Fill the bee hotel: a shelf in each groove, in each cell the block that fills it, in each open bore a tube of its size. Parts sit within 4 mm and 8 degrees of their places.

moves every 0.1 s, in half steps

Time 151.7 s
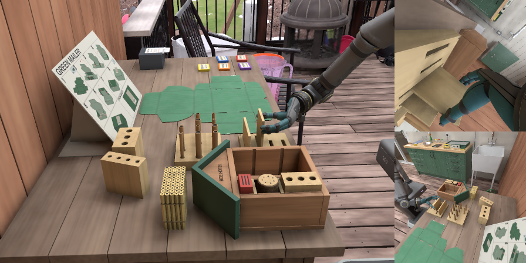C530 R540617466402518500500499400076t514492604i518580606m504580605e622545459

Rt500499500i500501500m500501500
Rt500499500i500501500m500501500
Rt501499500i500502500m500502500
Rt501499499i500502500m500503500
Rt500496498i500507499m500507500
Rt499494497i500509497m500510498
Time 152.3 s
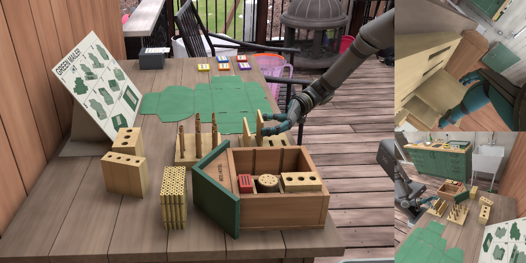C530 R540617466402518500500499400081t514488603i518585605m504585605e622545459

Rt500497499
Rt499500500i500504498m500504499
Rt500502501
hold
hold
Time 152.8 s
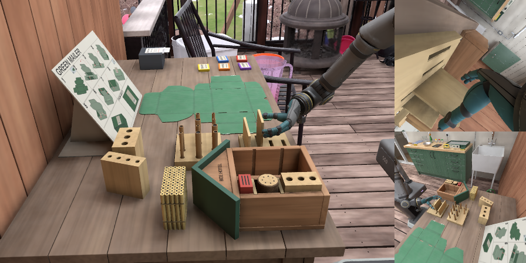C530 R540617466402518500500499400081t513487602i518592602m504592604e622545459

hold
R498468502
R498438502502500500500
R500420502509498505500
R501422504518494511500t500503501i500498501m500497501
